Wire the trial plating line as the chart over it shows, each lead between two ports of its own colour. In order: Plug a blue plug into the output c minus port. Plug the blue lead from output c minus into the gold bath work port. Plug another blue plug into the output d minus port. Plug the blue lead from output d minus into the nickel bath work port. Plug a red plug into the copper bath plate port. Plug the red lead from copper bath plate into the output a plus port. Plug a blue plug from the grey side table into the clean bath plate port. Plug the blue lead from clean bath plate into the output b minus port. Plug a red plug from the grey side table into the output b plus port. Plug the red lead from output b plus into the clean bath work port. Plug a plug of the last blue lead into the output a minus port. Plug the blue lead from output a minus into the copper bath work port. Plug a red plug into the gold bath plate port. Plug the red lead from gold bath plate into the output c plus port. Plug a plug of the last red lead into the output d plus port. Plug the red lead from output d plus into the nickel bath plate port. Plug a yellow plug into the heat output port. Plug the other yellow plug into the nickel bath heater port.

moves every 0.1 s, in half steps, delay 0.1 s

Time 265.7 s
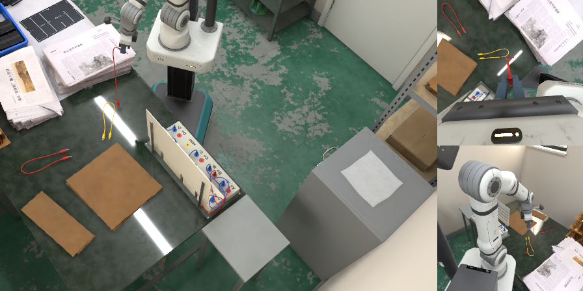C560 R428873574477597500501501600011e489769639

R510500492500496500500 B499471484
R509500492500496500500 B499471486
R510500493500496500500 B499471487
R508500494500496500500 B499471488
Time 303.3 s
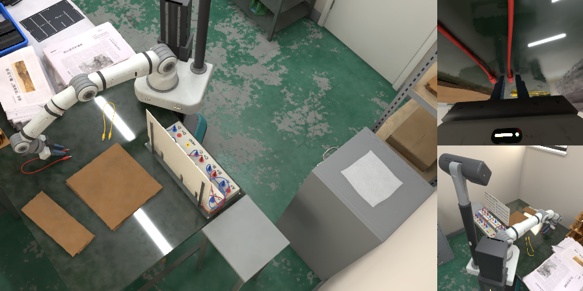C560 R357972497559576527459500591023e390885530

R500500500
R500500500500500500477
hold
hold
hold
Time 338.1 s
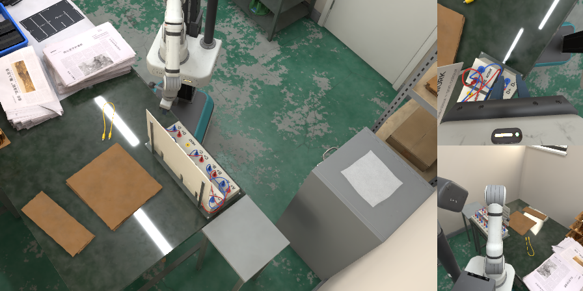C560 R474930540494600502535500594025e480802603

R428516563486548471500
R416524534482548473503
R411532501479548475500
R412536474478548477500
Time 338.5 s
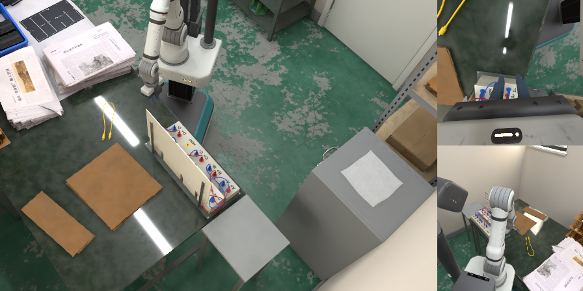C560 R459934550513599489565499576025e471801607

R415540457477548480500
R416540450473548482500
R418538449471548485500
R417538447470548488500
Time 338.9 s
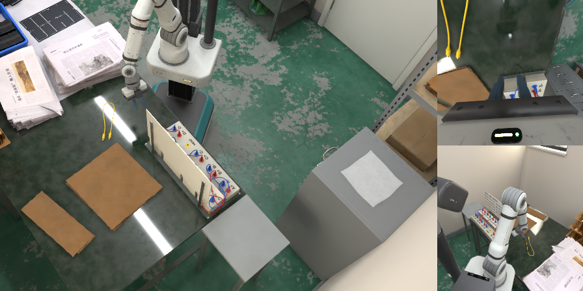C560 R441942542521592467587499550028e455808597

R418538446469548491500
R416538445467548491500
R413538444466548494500
R411544445470544497500
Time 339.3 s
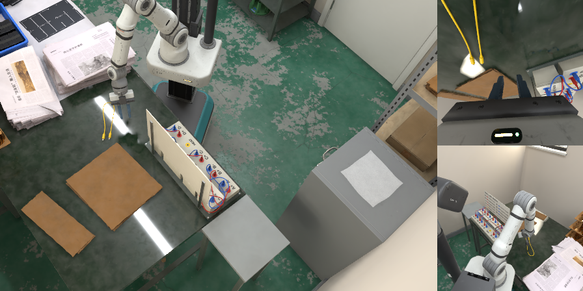C560 R424950531512581442598499518028e440817589

R414552446476536501500
R432554455483524502500
R459550471
R486534485496504500500
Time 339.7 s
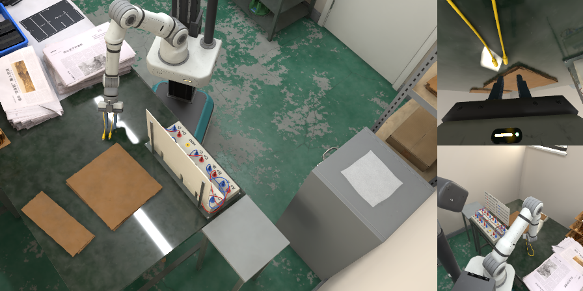C560 R408961522498572430600499496028e428830581

R497516495
hold
hold
hold
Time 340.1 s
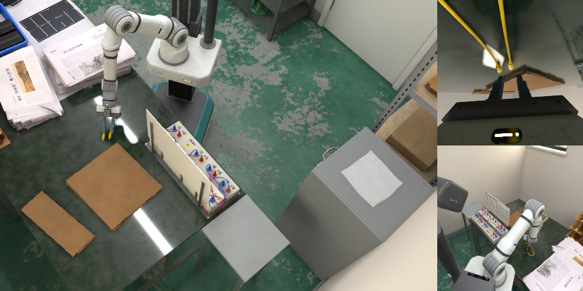C560 R407964521497571430600499495028e427832580

hold
R504512500498500501495
R505526502
R505534502498498501500
R503530501
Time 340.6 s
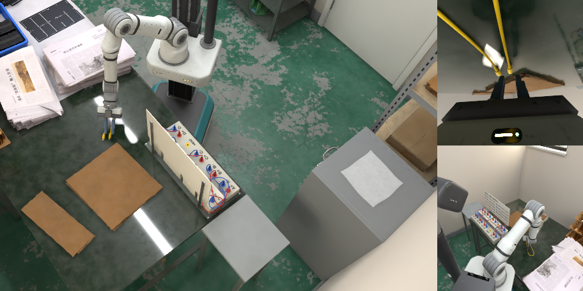C560 R408968521497570429600500496023e425836577

R503522501
R500514500
R500508500
hold
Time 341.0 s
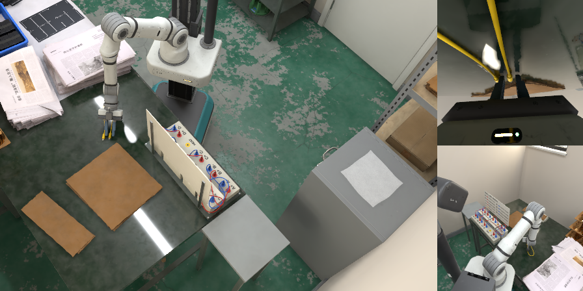C560 R408972521497570429600500496023e423839576

hold
R500500500501500502477
hold
hold
R500500500
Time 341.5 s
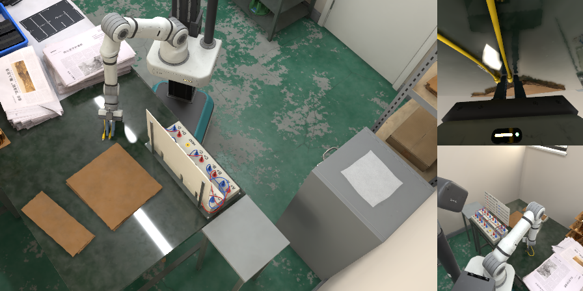C560 R408972521497570429600501496011e423839576

hold
hold
R500498500
R500492500
R500484500
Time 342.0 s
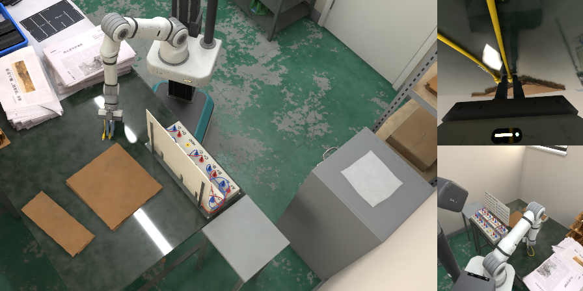C560 R408971521497570429600501496011e424838576

R501472502
R501466502
R500466500
R500472500
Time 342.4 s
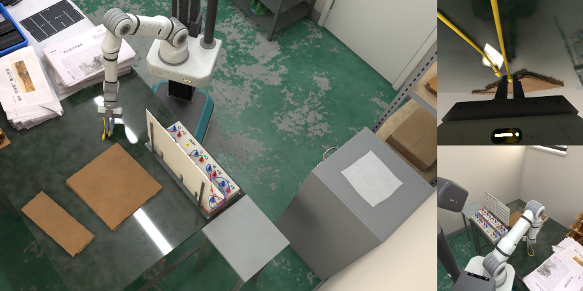C560 R408965522497570429600501496011e427833579

R500482500
hold
hold
hold
R499488498
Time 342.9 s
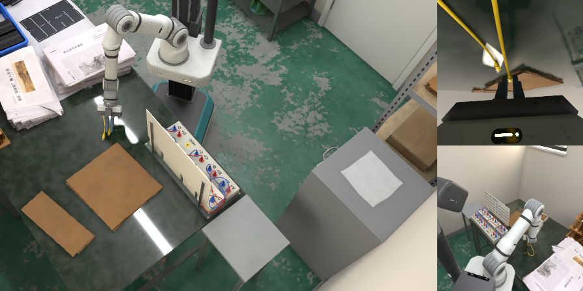C560 R408963522497570429600501496011e428831580

R497476499
R497458499500496500500
R496446497500492500500
R496438497500488500500
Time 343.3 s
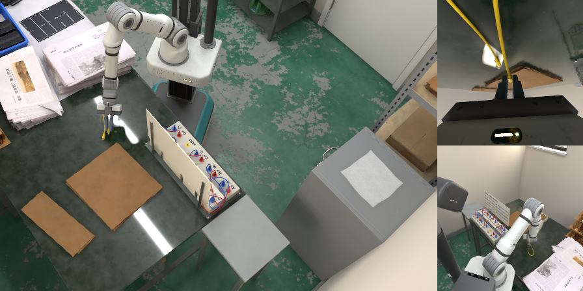C560 R408957521498570429600501498011e431826584

R498434496499486498500
R496424495499486498500
R495410494500484500500
R496394495503480501500
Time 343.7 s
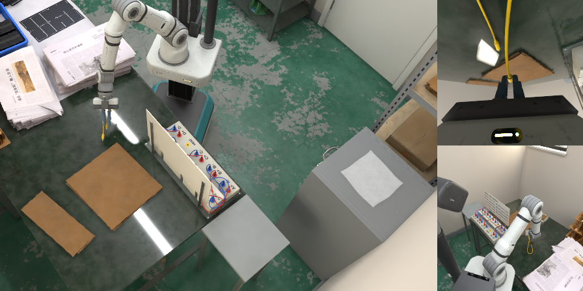C560 R407942520505570429600500507011e438817592

R496384495504478500500
R497386495513476500500
R500392496521474503500
R501398497528474507500
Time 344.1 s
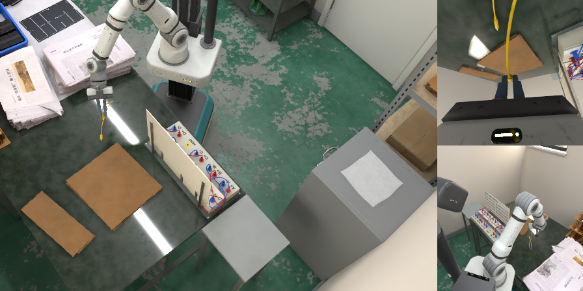C560 R406919519515574435597500523011e448808601

R500402500529476508500
R498406501529476510500
R499412503528476511500
R503422507534478515500
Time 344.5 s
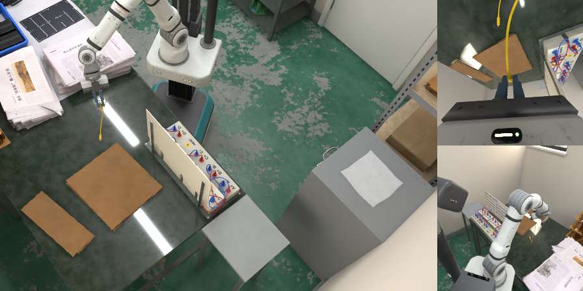C560 R406899519520586454592500540011e455805604

R509434514541480520500
R516448523545482525500
R520460532546482527500
R523470542547482528500
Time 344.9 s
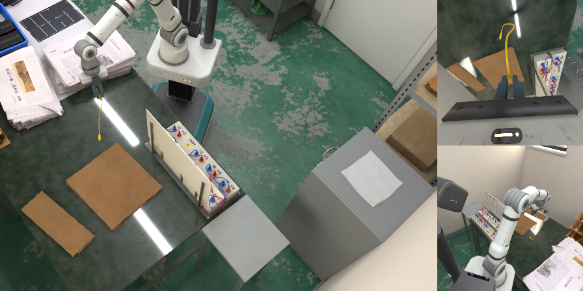C560 R408887522511598482585500552011e460804603

R524476546545482529500
R527482551543482530500
R530486559542482531500
R535492568542484533500
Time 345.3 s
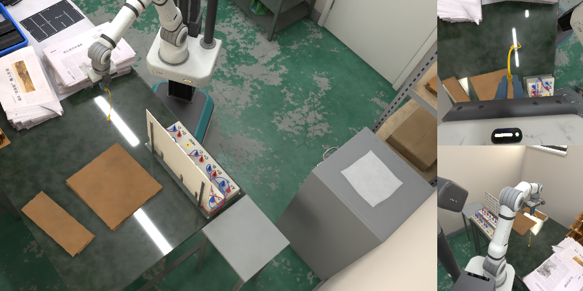C560 R413882532490599513578500563011e467803604

R540498574541484534500
R539500572534486530500
R537502567528488526500
R530504557524490522500
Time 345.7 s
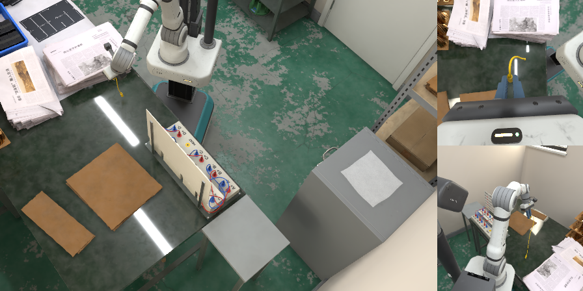C560 R421881547465587534571501571011e474800610

R525506548521490521500
R524504544520492519500
R522502541518494518500
R518498533513496514500
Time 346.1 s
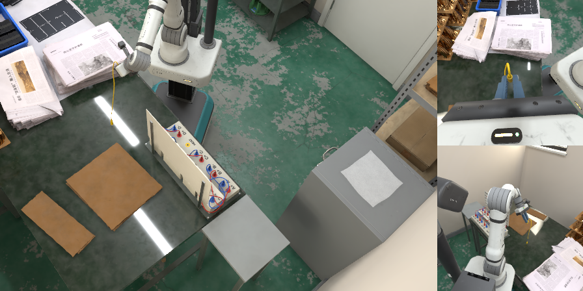C560 R426882557450575543566500575011e478799614

R513498527
R508498516
hold
hold
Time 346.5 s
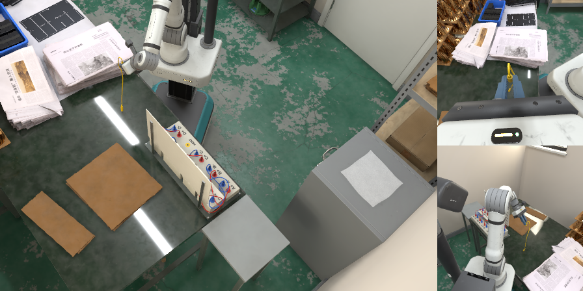C560 R428881561446571546565500576011e479799616

hold
R500500500501500502500
hold
hold
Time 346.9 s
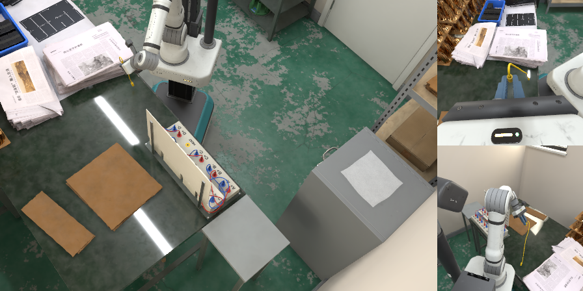C560 R428881561446571546565500576011e479799616

hold
hold
hold
hold
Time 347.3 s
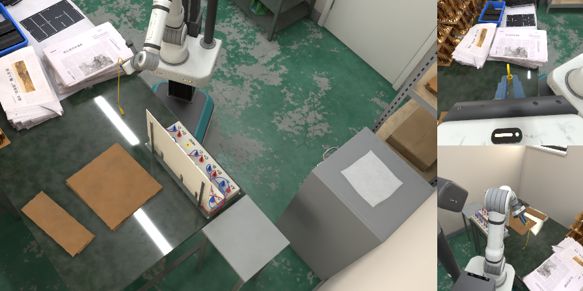C560 R428882561446571546565500576011e479799616

R516502488
R537506475500496500500
R565514455500486500500
R585520446500476500500
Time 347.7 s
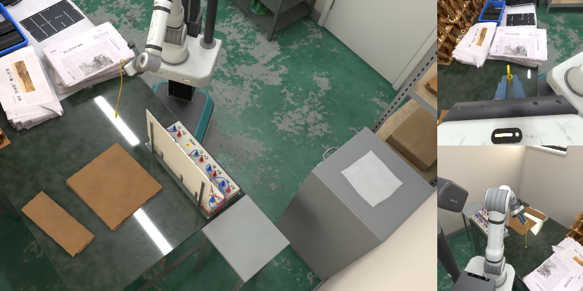C560 R433882558445570545563500577011e480799613

R596526441502466499500
R599532439501458497500
R601540438499454498500
R601546438499454498500
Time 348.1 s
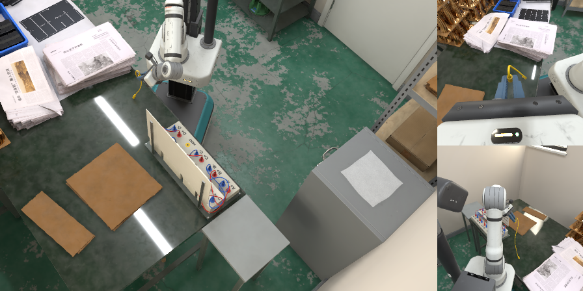C560 R453888546436570530542499591011e485800608

R597556440500454500500
R592564442499452498500
R588572444499450498500
R585578446501450497500
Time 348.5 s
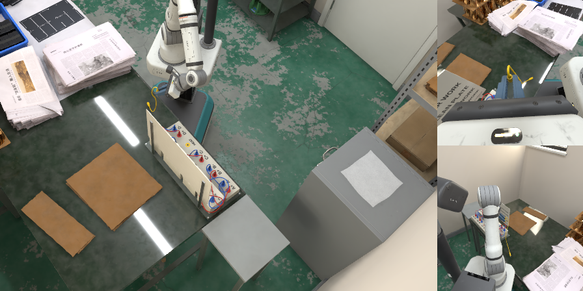C560 R473900534429570508510500599011e493803600

R580586444502450499500
R576590441500450500500
R572592441499450498500
R570594442499448498500
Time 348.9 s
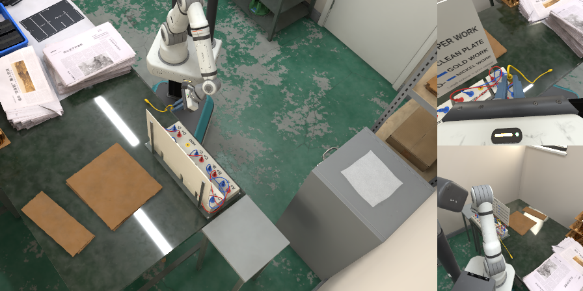C560 R489917523430570484476499597011e503809589

R567596441499448498500
R565598442499450498500
R553600452501458497500
R536598465501470497500
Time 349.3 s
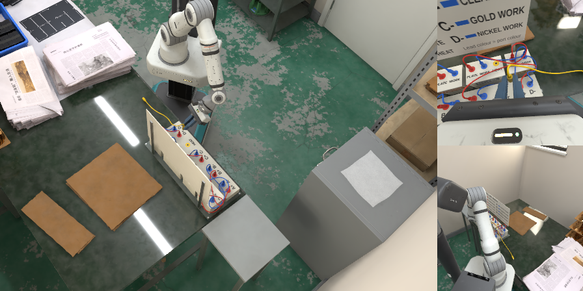C560 R502937511440570461445499583011e513819578

R517582481499484498500
R505560493500492500500
R500530500
hold
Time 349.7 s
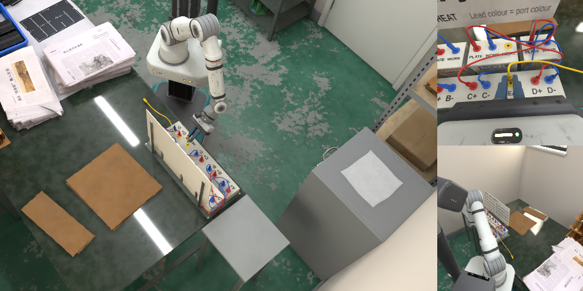C560 R506952508445571455436499577011e518827570

R500500500
hold
hold
hold
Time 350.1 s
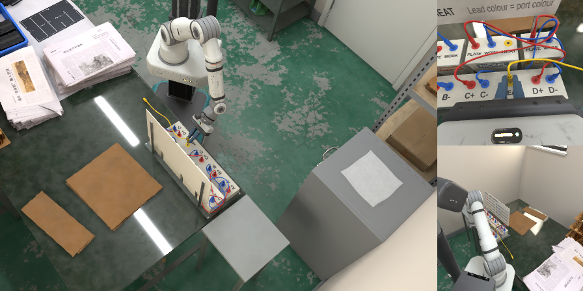C560 R506952508445571455436499577011e517827570

hold
hold
hold
hold
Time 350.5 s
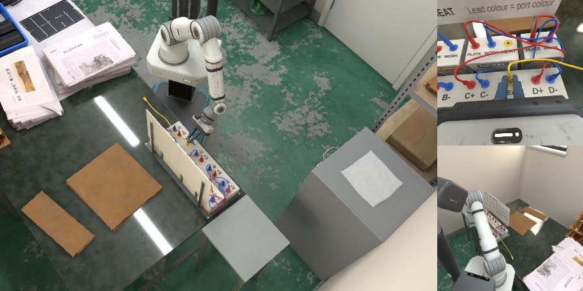C560 R506952508445571455436499577011e517827570

hold
hold
hold
hold
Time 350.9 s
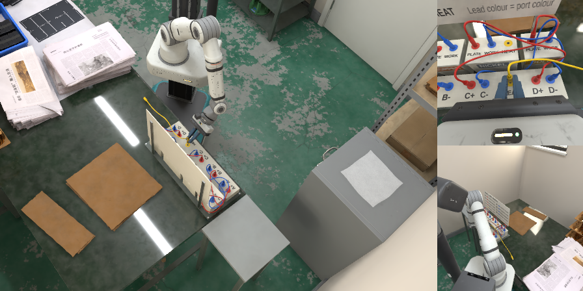C560 R506952508445571455436499577011e517827570

hold
hold
hold
hold
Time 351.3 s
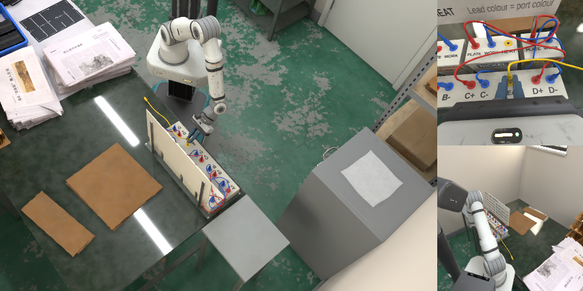C560 R506952508445571455436499577011e517827570

hold
hold
hold
hold
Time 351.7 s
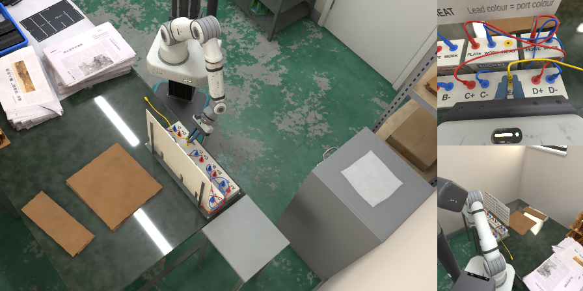C560 R506952508445571455436499577011e517827570

hold
hold
hold
hold
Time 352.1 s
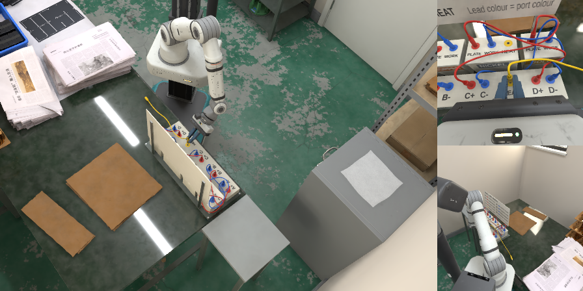C560 R506952508445571455436499577011e517827570

hold
hold
hold
hold
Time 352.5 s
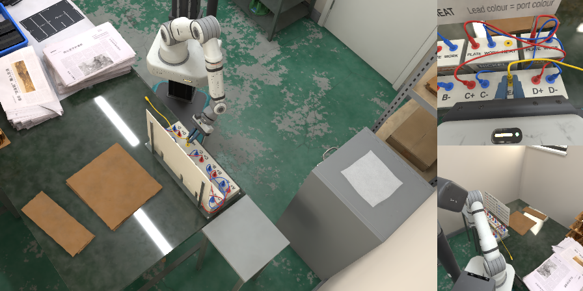C560 R506952508445571455436499577011e517827570

hold
hold
hold
hold
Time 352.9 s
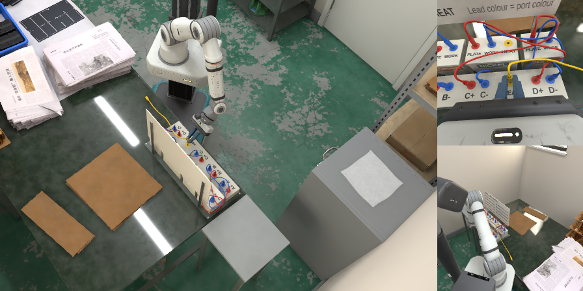C560 R506952508445571455436499577011e517827570

hold
hold
hold
hold
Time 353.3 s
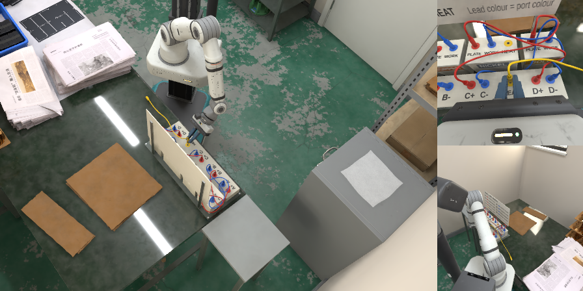C560 R506952508445571455436499577011e517827570

hold
hold
hold
hold
